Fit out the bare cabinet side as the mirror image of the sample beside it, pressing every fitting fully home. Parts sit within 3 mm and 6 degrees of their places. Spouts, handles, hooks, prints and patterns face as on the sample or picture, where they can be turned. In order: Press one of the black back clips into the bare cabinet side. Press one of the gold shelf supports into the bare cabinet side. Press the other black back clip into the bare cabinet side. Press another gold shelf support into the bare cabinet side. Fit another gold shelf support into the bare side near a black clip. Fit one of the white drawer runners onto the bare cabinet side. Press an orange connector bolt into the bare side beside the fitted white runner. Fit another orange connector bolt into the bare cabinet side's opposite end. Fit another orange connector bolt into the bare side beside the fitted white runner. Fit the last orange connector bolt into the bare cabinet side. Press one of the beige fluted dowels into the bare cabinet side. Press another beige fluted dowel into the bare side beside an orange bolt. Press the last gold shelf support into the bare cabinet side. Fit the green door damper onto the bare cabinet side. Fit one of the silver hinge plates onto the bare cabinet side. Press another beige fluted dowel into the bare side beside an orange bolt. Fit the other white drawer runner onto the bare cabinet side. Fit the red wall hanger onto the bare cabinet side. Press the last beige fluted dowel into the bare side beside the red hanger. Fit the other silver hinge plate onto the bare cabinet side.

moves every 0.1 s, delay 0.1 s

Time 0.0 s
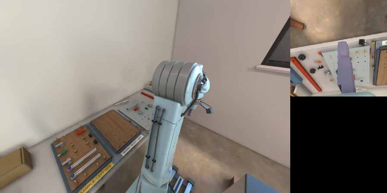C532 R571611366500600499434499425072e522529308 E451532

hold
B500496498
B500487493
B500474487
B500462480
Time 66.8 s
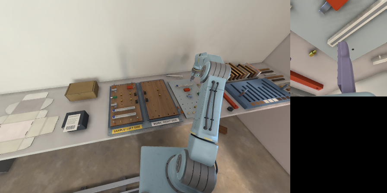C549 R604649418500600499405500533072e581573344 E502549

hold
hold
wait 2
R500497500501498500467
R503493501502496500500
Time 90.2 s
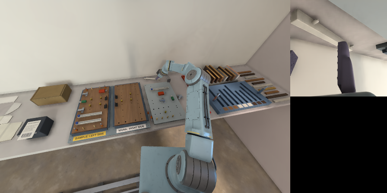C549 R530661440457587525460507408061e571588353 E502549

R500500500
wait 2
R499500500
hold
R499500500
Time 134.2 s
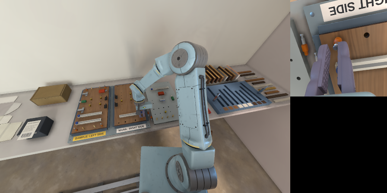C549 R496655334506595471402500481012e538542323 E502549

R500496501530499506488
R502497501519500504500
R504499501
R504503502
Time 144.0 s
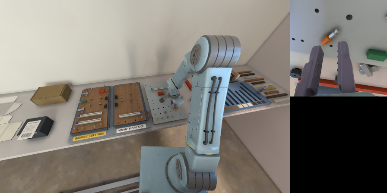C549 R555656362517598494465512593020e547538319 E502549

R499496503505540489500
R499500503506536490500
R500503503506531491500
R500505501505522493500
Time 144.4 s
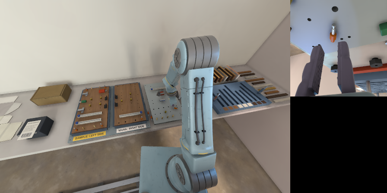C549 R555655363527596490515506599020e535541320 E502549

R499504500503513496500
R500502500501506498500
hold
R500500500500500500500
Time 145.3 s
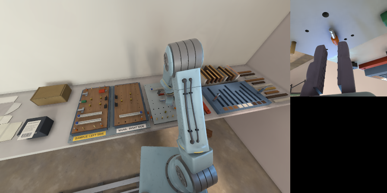C549 R556660362532594488533501594012e531543323 E502549

R505518496500501499500
R502514497
R501509497
R501505498
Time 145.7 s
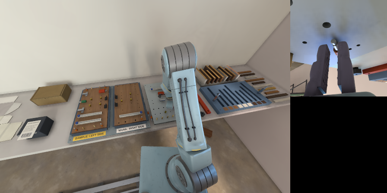C549 R557665361532594488534500594012e530547326 E502549

hold
R500500500
R500500500500500500487
hold
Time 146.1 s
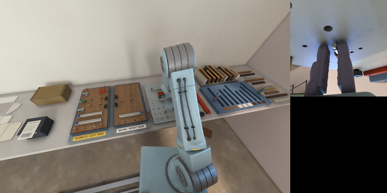C549 R557666361532594488534500594012e529547327 E502549

hold
hold
hold
hold
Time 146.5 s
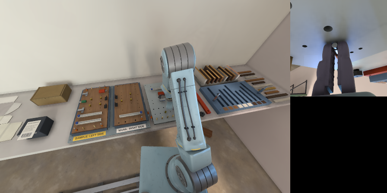C549 R557666361532594488534500594005e529547327 E502549

hold
hold
R499494501500500501500
R496487503500500503500
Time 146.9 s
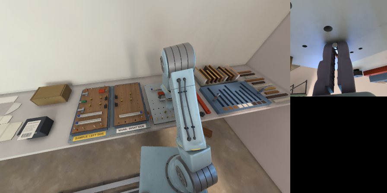C549 R557666361532594488534501594005e530547326 E502549

R488481509500499509500
R477479518501498517500
R466481529502497523500
R457485537502496526500
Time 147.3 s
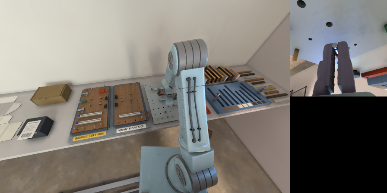C549 R550658366515598489532506595005e541542323 E502549

R451489541503496528500e536510514
R449492542504496529500e535516520
R450495542505496528500e532522523
R450496542505496528500
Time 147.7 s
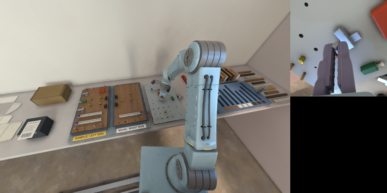C549 R529654384475597493522512597005e554548331 E502549

R451497541505497528500
R451497542506497528500
R450498543507498528500
R451499542508498527500
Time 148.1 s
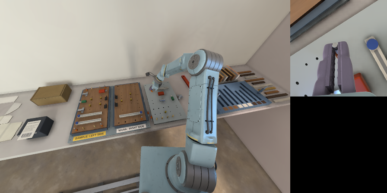C549 R508652401439579498512512598005e564565343 E502549

R451500542508498527500
R453502541508499527500
R458504538507500525500
R464505532507500522500
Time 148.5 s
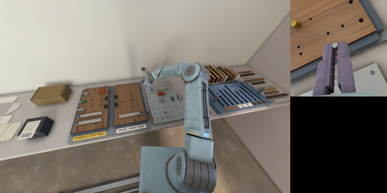C549 R485652421411546504507504600005e565591355 E502549

R477506519505500514500
R490506508502501506500
R497503502
R499502501
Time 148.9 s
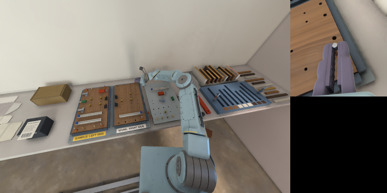C549 R479654426406534506507501600005e563602358 E502549

hold
hold
R499501499500500501500
R499503499
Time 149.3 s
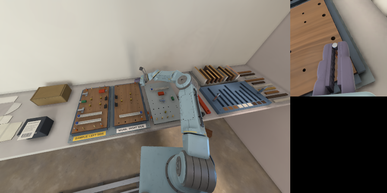C549 R479655426406534507507501600005e563602358 E502549

R499504499500500501500
R500503500
R500503500e503506501
R500504500
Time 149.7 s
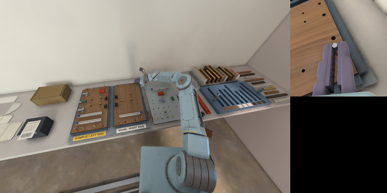C549 R478656426406533507507501600005e564604359 E502549

R500505500
R500506500500500499500
R500508500
R500510499500499498500
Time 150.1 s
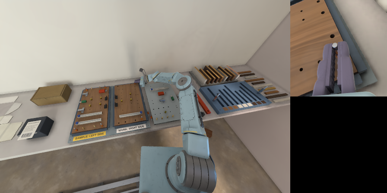C549 R478658426406533507507501600005e564606359 E502549

R500510499
hold
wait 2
R500507499
R500512499
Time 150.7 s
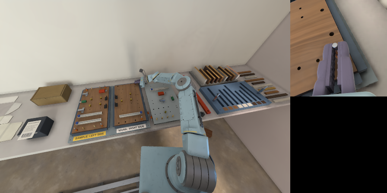C549 R478659426406533506507500600005e563606359 E502549

R500518499499500497500
R500523499
R500527499499500495500
R500526499
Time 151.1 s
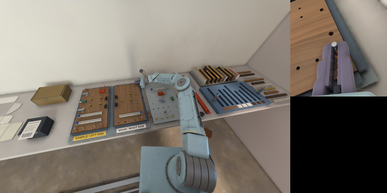C549 R478660427405532507507500600005e563608360 E502549

hold
hold
R500513499499500496500
R500503500500500498500
R500501500500500499500
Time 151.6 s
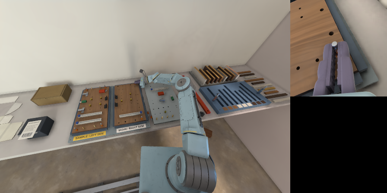C549 R478659426405532507507500600005e564607359 E502549

R500500500500500499510
R500500500500500499507
hold
hold
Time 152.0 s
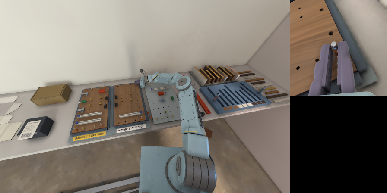C549 R479659426406533507507500600013e564607359 E502549

hold
hold
R500494500500499500540
R500485500500499500540
R500471499500500498540
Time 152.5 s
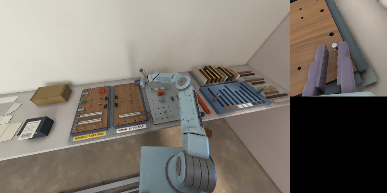C549 R479656426406533506506500600024e564604359 E502549

R502463495500500494534
R506462483501499487500
R512469469501499481500
R516477458500499477500
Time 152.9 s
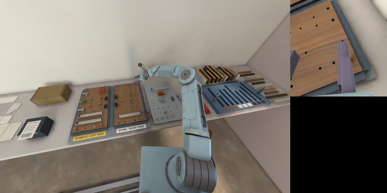C549 R482640417415553506505498600058e563581352 E502549

R519488451500498476500
R520496448500498476500
R521500446500498476500e484447461
R520505446500497476500e479455461
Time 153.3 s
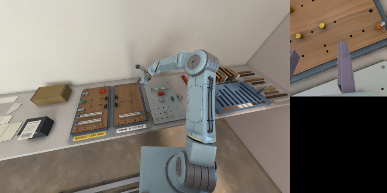C549 R490637397435576504502496600058e558554336 E502549

R521509447499497476500
R520513447499497476500
R520517447499497476500
R520523449499497477500
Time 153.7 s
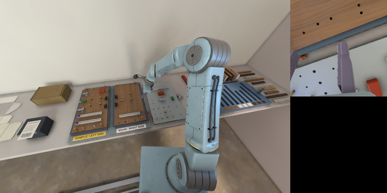C549 R499642374466594502496497600058e546539320 E502549

R519527454498497478500
R516531462498497479500
R511532471499498482500
R507528482499499489500
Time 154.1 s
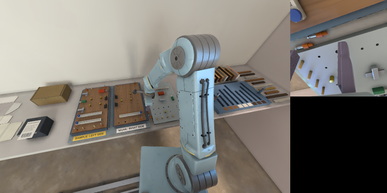C549 R506655357495600500492500600058e531537314 E502549

R503520490499499494500
R502510496
R500503498
hold
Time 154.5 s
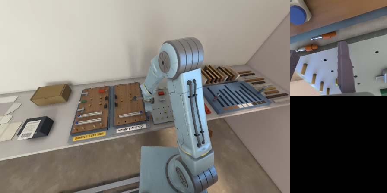C549 R507660355500600499491501600058e527539315 E502549

R499501500
hold
hold
R504508498500501500489
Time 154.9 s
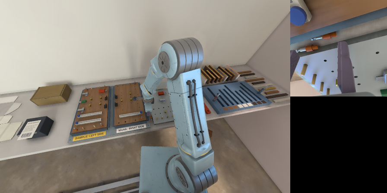C549 R507660355500600499491501600058e526539316 E502549

R507516497
R506520498500501500500
R503519499
R501515499
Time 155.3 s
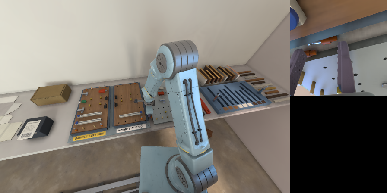C549 R510668354500600499492501600047e525543320 E502549

R500511499
hold
R500509499501500499460
R500509499502500499460
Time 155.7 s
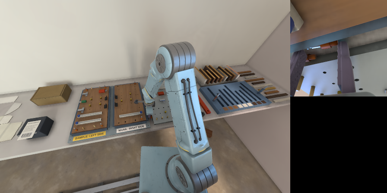C549 R509669353500600497492503600045e525544322 E502549

R500508500503500500460
R500508503504500500460
R500508506504500500461
hold
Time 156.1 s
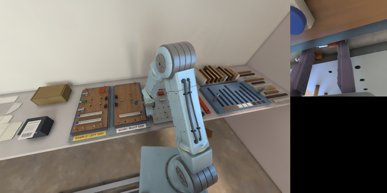C549 R510668351500600494492506600027e526544322 E502549

hold
R500501502500500500500
R500502498499500500510
hold
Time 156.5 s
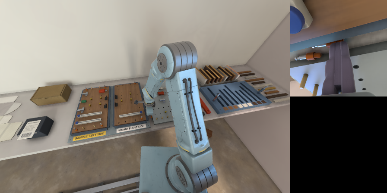C549 R510668351499600493492507599000e527543321 E502549

hold
hold
R500501500
hold
hold
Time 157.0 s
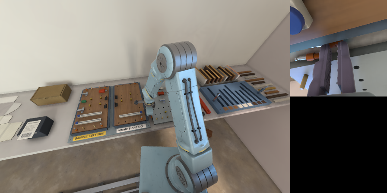C549 R510668351500600494492506600010e526544321 E502549

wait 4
R500501500501500500537
hold
R500501500500500500500
hold
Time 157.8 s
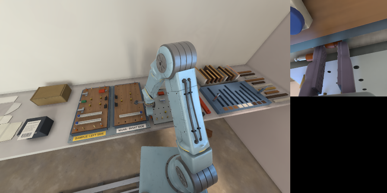C549 R510669352500600495492505600028e526544321 E502549

hold
hold
hold
hold
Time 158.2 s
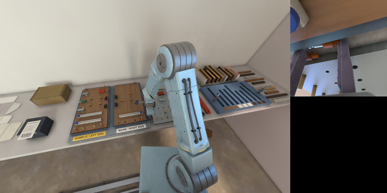C549 R510669352500600495491505600046e526544321 E502549

hold
R498500499
R498500500
hold
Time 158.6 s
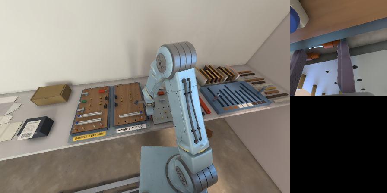C549 R510669352500600495491505599046e526544322 E502549

hold
hold
R498490499500500500511
R497482500
R495479502502497500500
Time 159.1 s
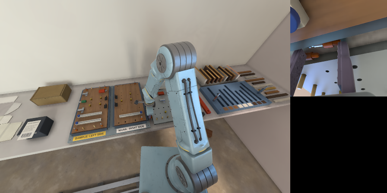C549 R509665352500600495491505599057e527541319 E502549

R492483506503493500500
R490490506503492500500
R492497505502494500500
R496500502
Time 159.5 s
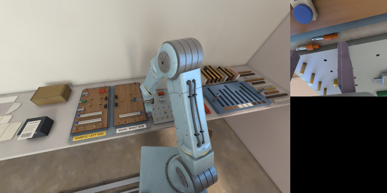C549 R506660354500600499481501598057e526539316 E502549

R499500501
R500500500501500500500
hold
hold
